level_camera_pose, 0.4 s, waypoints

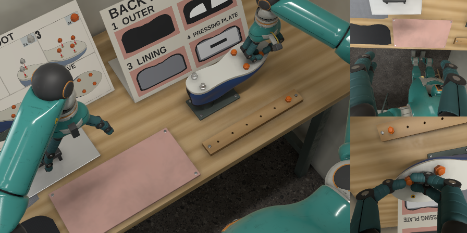R 196 1248 960, 0 100 0, -91 0 -42, 7, tips 0 -13 129, 12 11 130, -12 11 132. L -246 1029 559, 0 100 0, 86 0 52, 126, tips 0 75 145, 12 -74 147, -12 -74 147. Base. Camera 1386, -3 85 52, 100 4 0
R549812490500600500409500458007t500500500i500500500m500500500 L439757390500600500586500552126t500500500i500500500m500500500 B500500500

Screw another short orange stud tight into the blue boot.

R549812490500600500413500549000t500504497i500495498m500493496
